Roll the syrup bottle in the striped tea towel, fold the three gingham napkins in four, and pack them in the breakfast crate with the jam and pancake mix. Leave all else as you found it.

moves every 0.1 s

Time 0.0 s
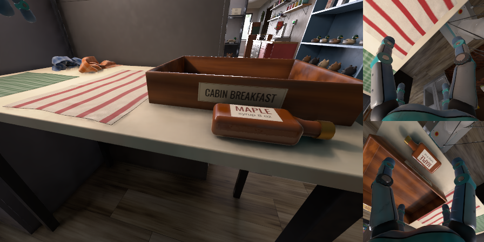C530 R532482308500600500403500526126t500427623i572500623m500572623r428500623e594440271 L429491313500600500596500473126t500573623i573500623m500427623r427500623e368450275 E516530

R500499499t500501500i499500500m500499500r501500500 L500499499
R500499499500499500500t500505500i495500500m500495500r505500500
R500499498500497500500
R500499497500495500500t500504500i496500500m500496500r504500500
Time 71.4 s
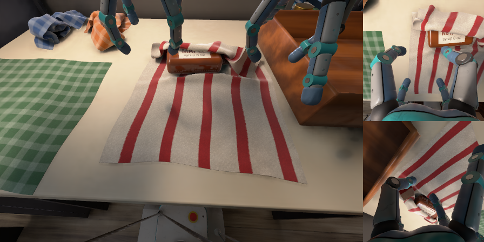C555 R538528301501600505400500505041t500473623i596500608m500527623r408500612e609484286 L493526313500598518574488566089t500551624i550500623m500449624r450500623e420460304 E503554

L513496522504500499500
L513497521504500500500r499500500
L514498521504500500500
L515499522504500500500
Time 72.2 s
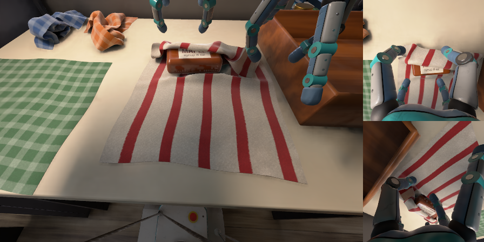C555 R538528301501600505400500505041t500473623i596500608m500527623r408500612e609484286 L506526334501596528574480564090t500551624i551500623m500448623r449500623e434461306 E503554

L516506521504500500500
L512507517504500499500
L507509511504500499500
L504512506503500500500
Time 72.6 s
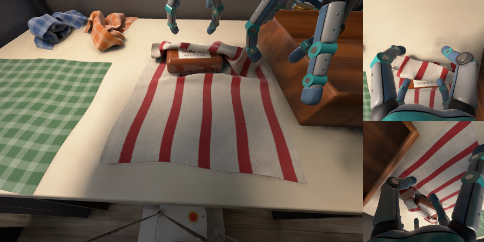C555 R538528301501600505400500505041t500473623i596500608m500527623r408500612e609484286 L511530341501594533574477563090t500551624i551500623m500448623r449500623e440464305 E503554

L503514503
L502513501
L500510500
hold
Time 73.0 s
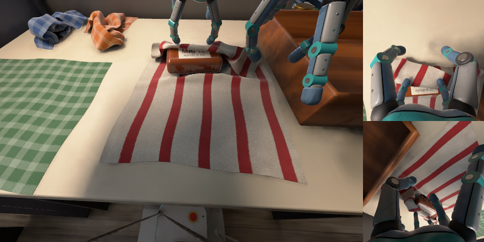C555 R538528301501600505400500505041t500473623i596500608m500527623r408500612e609484286 L512536342501594534574476563090t500551624i551500623m500448623r449500623e442468305 E503554

L500500499
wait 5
L499499499
hold
L500500500
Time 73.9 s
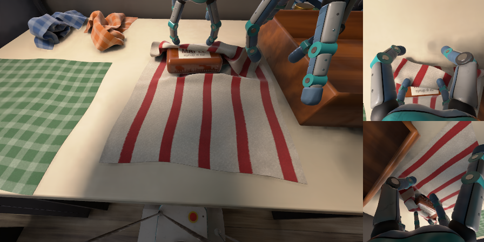C555 R538528301501600505400500505041t500473623i596500608m500527623r408500612e609484286 L511536342501594534574476563090t500551624i551500623m500448623r449500623e442468305 E503554

hold
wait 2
L500499499
L500501498
L500502497
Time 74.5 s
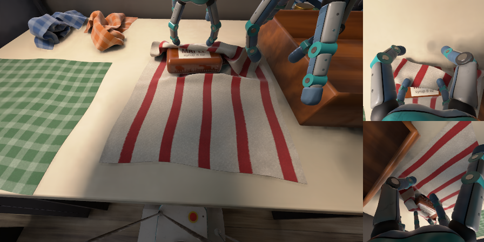C555 R538528301501600505400500505041t500473623i596500608m500527623r408500612e609484286 L512537342501594534574476563090t500551624i551500623m500448623r449500623e442468305 E503554

L500502495
L500501493
L499500492
L499501490
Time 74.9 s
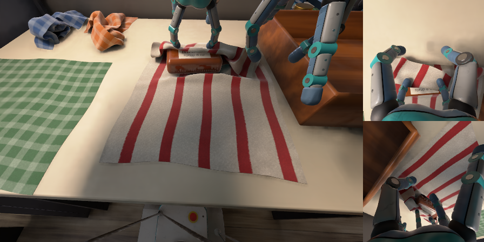C555 R538528301501600505400500505041t500473623i596500608m500527623r408500612e609484286 L512537339501594534574476563089t500551624i551500623m500449623r449500623e442469305 E503554

L499501489
L499502488
L499502487r498500500
L498503487m500497500
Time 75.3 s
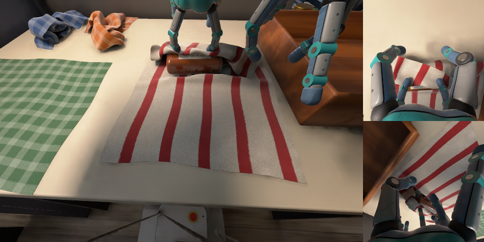C555 R538528301501600505400500505041t500473623i596500608m500527623r408500612e609485286 L512537335501594534574476563087t500551624i551500623m500451623r450500623e441468305 E503554

L498503488r497500500
L499503487m500495500
L499504487m500494500
L498505487r496500500
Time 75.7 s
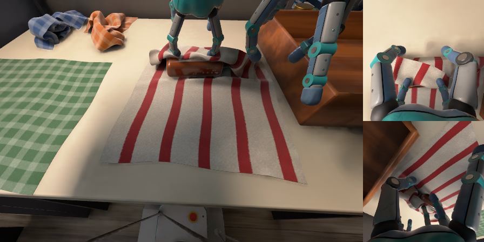C555 R538528301501600505400500505041t500473623i596500608m500527623r408500612e609485286 L511537331502594534574476563086t500551624i551500623m500452623r450500623e440468305 E503554

L498506488m500493500
L498506490m500492500r495500500
Lm500491500
Lm500490500r495500500
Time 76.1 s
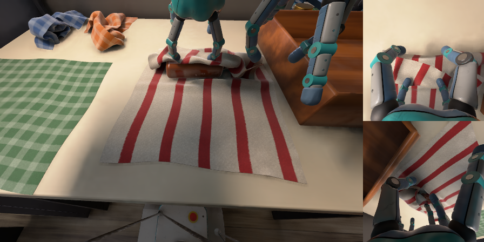C555 R538528301501600505400500505041t500473623i596500608m500527623r408500612e609485286 L511537328502594534574476563086t500551624i551500623m500452623r450500623e439468305 E503554

Lm500490500r494500500
Lm500489499
hold
Lm500488499r494500500
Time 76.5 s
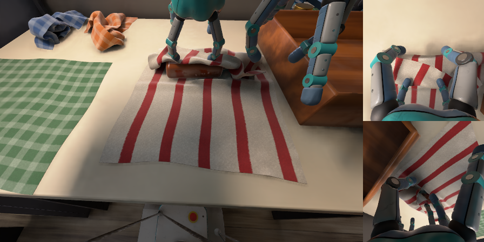C555 R538528301501600505400500505041t500473623i596500608m500527623r408500612e609485286 L511537328502594534574476563088t500551624i551500623m500450623r449500623e439469305 E503554

hold
hold
Lm500489500r494500500
L499506497
L499505496502500500500
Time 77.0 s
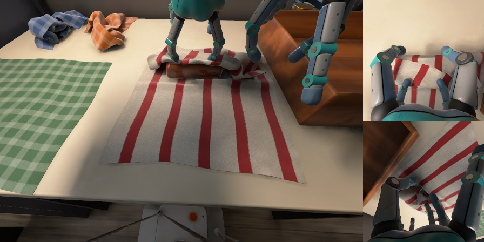C555 R538528301501600505400500505041t500473623i596500608m500527623r408500612e609485286 L511537327502594534574476563089t500551624i551500623m500449623r448500623e439468305 E503554

L499505494503500500500
L498506493503500500500
L498506493504500500500
L498506492504499500500
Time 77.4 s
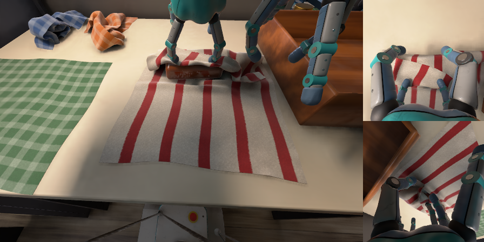C555 R538528301501600505400500505041t500473623i596500608m500527623r408500612e609484286 L511537326502593537574474562090t500551624i551500623m500448623r448500623e439468305 E503554

L498506491505499500500
L499507491505500500500
L499507492505500500500
L498508492504500500500
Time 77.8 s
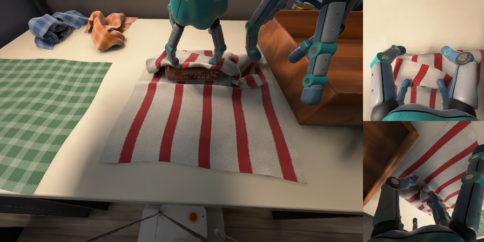C555 R538528301501600505400500505041t500473623i596500608m500527623r408500612e609485286 L511537324502590543574469560090t500551624i551500623m500448623r448500623e440468305 E503554

L498509493503500500500m500490500
L498509495502500500500r495500501
hold
hold
